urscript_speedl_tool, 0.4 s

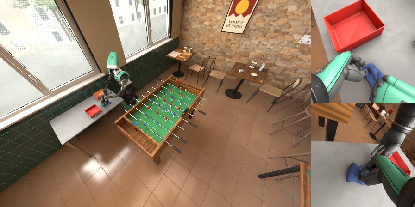R -988 1413 1340, 0 100 -2, 1 -2 -100, 0, tips 15 36 125, 17 53 126, 7 45 63, -10 43 56, -22 42 51. L -1026 1393 1264, 5 85 53, 64 -43 63, 0, tips 19 -44 122, 21 -60 126, 5 -55 125, -12 -50 122, -28 -52 109. Base. Camera 1436, -4 74 67, 100 6 0

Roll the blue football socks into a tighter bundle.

speedl(in_tool([0.006, -0.001, -0.020, 0.00, -0.02, -0.02]), a=5) # right
rq_move(255) # right
set_thumb([0.000, 0.000, 0.000]) # right
set_index([0.000, 0.000, 0.000]) # right
set_middle([0.000, 0.000, 0.000]) # right
set_ring([0.000, 0.000, 0.000]) # right
set_little([0.000, 0.000, 0.000]) # right
speedl(in_tool([0.000, 0.000, 0.000, 0.00, 0.00, 0.00]), a=5) # left
rq_move(255) # left
set_thumb([0.000, 0.000, 0.000]) # left
set_index([0.000, 0.000, 0.000]) # left
set_middle([0.000, 0.000, 0.000]) # left
set_ring([0.000, 0.000, 0.000]) # left
set_little([0.000, 0.000, 0.000]) # left
set_base([0.000, 0.000, 0.000])
